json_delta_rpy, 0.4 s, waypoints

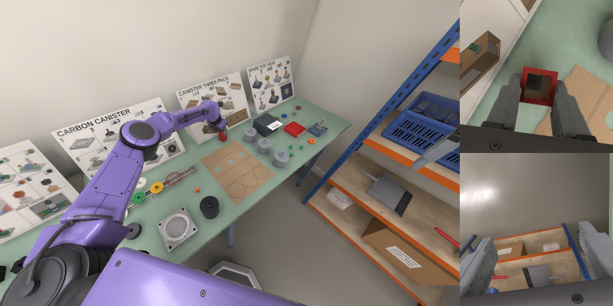R 353 -330 417, 0 0 -100, 64 77 0, 94. L 749 222 78, 41 -12 -91, -29 -96 0, 36. Base. Camera 126 19 648, 63 16 -76, 24 -97 0

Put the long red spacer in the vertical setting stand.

{"right": {"position": {"x": -0.2, "y": 0.1, "z": -0.4}, "rotation": {"roll": 0.0, "pitch": 0.1, "yaw": 0.8}}, "left": {"position": {"x": -24.3, "y": 14.5, "z": 80.0}, "rotation": {"roll": 0.0, "pitch": 0.0, "yaw": 7.9}, "grip": 0.27}, "base": {"forward": 0.3, "left": 0.0, "turn_left": 0.0}}
